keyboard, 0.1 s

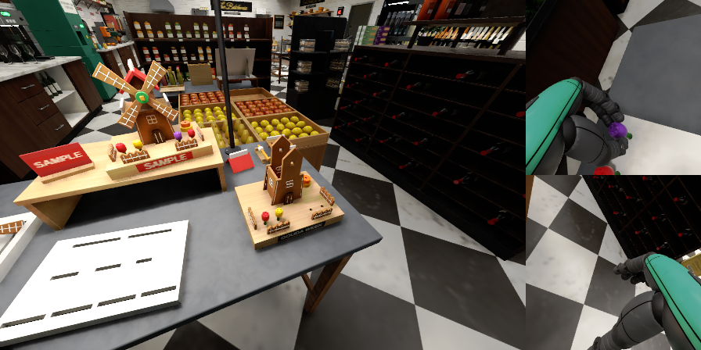R 470 156 151, 0 100 1, 56 -1 83, 96, tips 15 -12 123, 21 106 124, 4 106 125, -13 107 122, -28 104 102. L -815 382 255, 0 100 2, 91 0 -42, 19, tips 15 -29 125, 24 -63 126, 6 -65 125, -10 -40 66, -22 -40 59. Base. Head -4 30. Camera 449, 1 63 78, 100 -1 0

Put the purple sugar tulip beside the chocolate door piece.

L> x18 thumb 0 -2 0 index 0 2 0 middle 0 1 0
